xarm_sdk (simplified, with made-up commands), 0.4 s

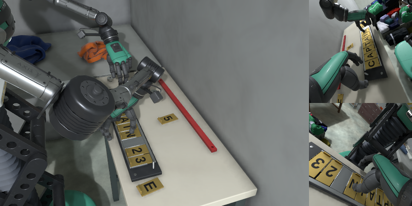R 337 -69 28, -2 1 -100, -100 -3 2, 57, tips 15 10 125, 24 82 125, 6 82 125, -10 40 65, -21 39 59. L 392 202 63, 0 -2 -100, -26 96 -2, 56, tips 15 -11 124, 23 -82 125, 6 -82 125, -10 -41 66, -21 -39 59. Camera 228 -741 608, 26 78 -57, 95 -32 0
right.set_servo_cartesian([337.1, -69.0, 28.2, 178.9, 0.3, -88.4])
right.set_gripper_position(504)
right.move_thumb(15.0, 10.3, 124.6)
right.move_index(23.7, 82.1, 125.1)
right.move_middle(6.0, 82.3, 125.2)
right.move_ring(-9.8, 40.0, 65.3)
right.move_little(-21.1, 38.7, 59.2)
left.set_servo_cartesian([392.3, 201.7, 62.9, -178.7, -0.1, -164.8])
left.set_gripper_position(494)
left.move_thumb(14.8, -11.4, 124.2)
left.move_index(23.3, -82.1, 125.4)
left.move_middle(6.2, -82.2, 125.0)
left.move_ring(-10.2, -40.7, 65.9)
left.move_little(-21.2, -39.3, 59.4)

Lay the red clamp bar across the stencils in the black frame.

right.set_servo_cartesian([347.9, -75.1, 53.1, 178.9, 0.3, -96.2])
right.set_gripper_position(489)
right.move_thumb(15.1, 11.6, 124.5)
right.move_index(23.7, 82.3, 125.1)
right.move_middle(6.0, 82.4, 125.1)
right.move_ring(-9.8, 40.0, 66.2)
right.move_little(-20.9, 38.8, 59.4)
left.set_servo_cartesian([442.2, 208.3, 61.9, -178.9, -0.1, -141.5])
left.set_gripper_position(496)
left.move_thumb(15.0, -11.5, 124.2)
left.move_index(23.3, -82.4, 125.4)
left.move_middle(6.1, -82.3, 124.9)
left.move_ring(-10.2, -40.6, 65.2)
left.move_little(-21.7, -39.3, 58.8)
